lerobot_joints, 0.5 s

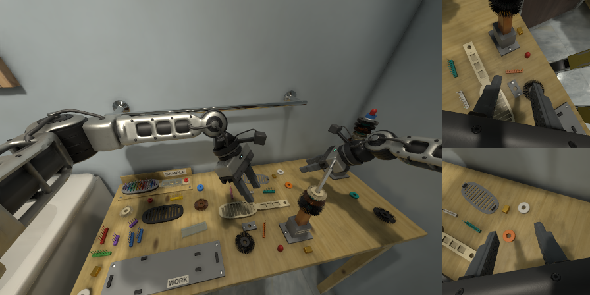R joints 96 45 -117 74 -44 37 -53, 600 -200 872, 36 56 -75, 84 -54 0, 51. L joints 85 32 -88 100 -71 64 -45, 406 -6 915, -16 -54 -82, -96 29 -1, 41. Torso joints 357. Base. Camera 126 19 1247, 80 17 -58, 21 -98 0
{"right_j1.pos": 96.1, "right_j2.pos": 44.7, "right_j3.pos": -117.0, "right_j4.pos": 74.0, "right_j5.pos": -44.4, "right_j6.pos": 37.3, "right_j7.pos": -52.8, "right_grip.pos": 46, "left_j1.pos": 85.0, "left_j2.pos": 32.4, "left_j3.pos": -88.1, "left_j4.pos": 100.0, "left_j5.pos": -70.8, "left_j6.pos": 63.9, "left_j7.pos": -45.2, "left_grip.pos": 37, "t1.pos": 357.2, "forward.pos": 0.0, "left.pos": 0.0, "turn_left.pos": 0.0}

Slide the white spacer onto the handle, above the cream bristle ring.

{"right_j1.pos": 91.3, "right_j2.pos": 29.0, "right_j3.pos": -122.7, "right_j4.pos": 62.4, "right_j5.pos": -45.0, "right_j6.pos": 23.9, "right_j7.pos": -38.3, "right_grip.pos": 46, "left_j1.pos": 85.0, "left_j2.pos": 32.4, "left_j3.pos": -88.1, "left_j4.pos": 99.9, "left_j5.pos": -70.8, "left_j6.pos": 63.8, "left_j7.pos": -45.3, "left_grip.pos": 37, "t1.pos": 357.2, "forward.pos": 0.0, "left.pos": 0.0, "turn_left.pos": 0.0}
